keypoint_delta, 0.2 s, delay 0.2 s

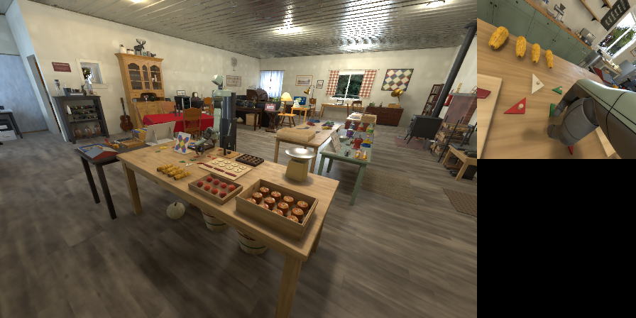R -387 676 1772, -1 100 0, -94 -1 -34, 9, tips 19 36 148, 21 76 150, 8 52 90, -13 48 80. Base. Camera 756, 1 38 92, 100 -3 0

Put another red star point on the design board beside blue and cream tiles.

R512505436506500494494500505t500500500i500500500m500500500r500500500 B500500500
